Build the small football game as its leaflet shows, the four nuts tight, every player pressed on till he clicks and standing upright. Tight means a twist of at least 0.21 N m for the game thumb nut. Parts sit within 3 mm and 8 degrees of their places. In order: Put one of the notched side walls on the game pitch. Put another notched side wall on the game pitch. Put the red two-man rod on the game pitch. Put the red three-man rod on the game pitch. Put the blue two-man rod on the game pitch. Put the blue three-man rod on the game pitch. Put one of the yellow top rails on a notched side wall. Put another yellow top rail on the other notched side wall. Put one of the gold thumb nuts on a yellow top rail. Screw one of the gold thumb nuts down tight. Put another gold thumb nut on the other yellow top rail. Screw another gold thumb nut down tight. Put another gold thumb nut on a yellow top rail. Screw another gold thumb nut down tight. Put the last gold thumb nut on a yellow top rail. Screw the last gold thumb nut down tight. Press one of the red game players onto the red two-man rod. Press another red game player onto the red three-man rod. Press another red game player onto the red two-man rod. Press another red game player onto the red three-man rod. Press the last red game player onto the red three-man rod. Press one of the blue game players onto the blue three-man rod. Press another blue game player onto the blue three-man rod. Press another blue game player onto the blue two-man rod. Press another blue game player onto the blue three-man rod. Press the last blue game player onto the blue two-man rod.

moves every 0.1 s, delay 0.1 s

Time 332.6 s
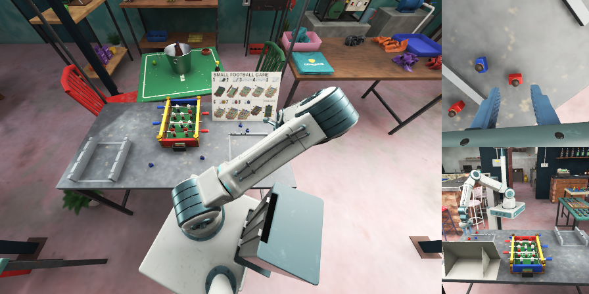C556 R571684375500600500561500579040e556562314 E433556

hold
hold
R500500500
R500503500
R500516500
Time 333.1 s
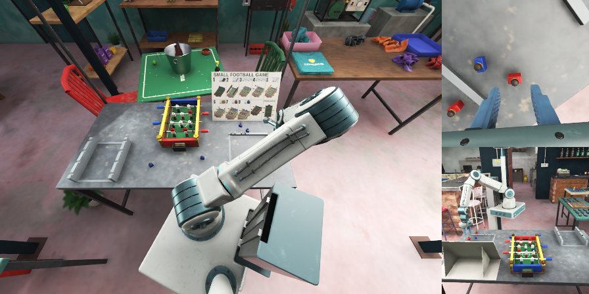C556 R571684375500600501561499579040e556562315 E433556

R500529499500499500500
R499533499
R499527500
R500519500
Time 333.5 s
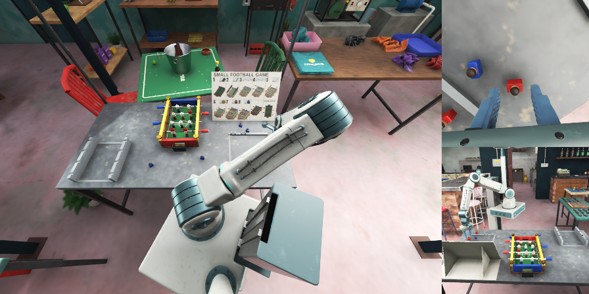C556 R571693375500600500560500580040e557568318 E433556

R500512500
hold
R500501500
hold
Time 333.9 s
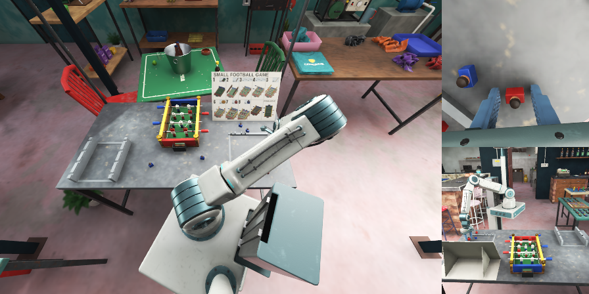C556 R571699375500600500560499580040e558572320 E433556

R500500500500500500472
hold
hold
hold
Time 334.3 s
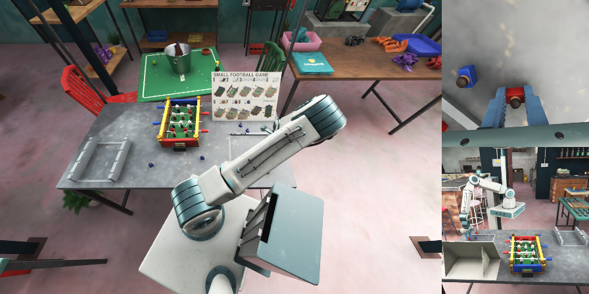C556 R571699375500600500560499580022e558572320 E433556

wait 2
R500493500
R498485501
R491471504500502500500e492480494
R480461509500504500500e486472496
R463454517500507500500e476464503
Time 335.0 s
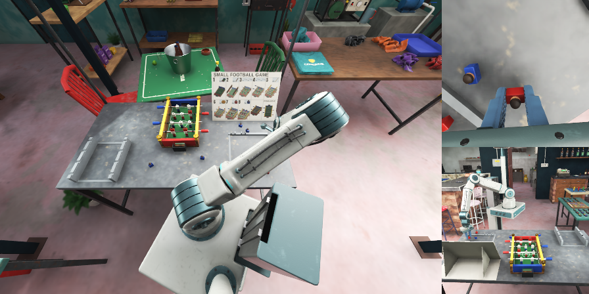C556 R569693376500600501561499579022e557568319 E433556

R449452524499509500500e467462511
R440454528499511500500e462465515
R438458529499512500500e462470516
R437470528500512501500e464479519
